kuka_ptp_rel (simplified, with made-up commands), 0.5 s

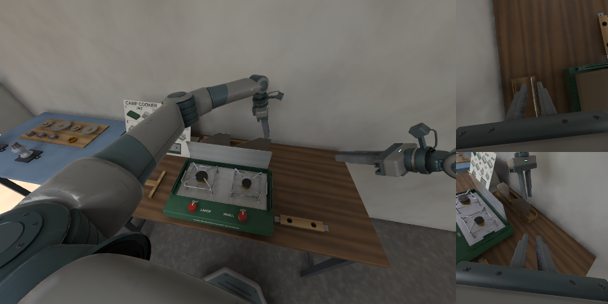R joints 59 60 -56 116 -97 53 -5, 641 -201 292, 44 63 -64, 81 -58 0, 20. L joints 81 19 -80 57 -89 78 -42, 793 92 194, 7 -30 -95, -98 -22 0, 25. Torso joints 782. Base. Head 23 46. Camera 131 30 708, 64 27 -72, 39 -92 0

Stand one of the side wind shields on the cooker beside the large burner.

L: PTP_REL {A1 -2.99, A2 -1.92, A3 -0.69, A4 -3.30, A5 -1.14, A6 -3.12, A7 -1.95}
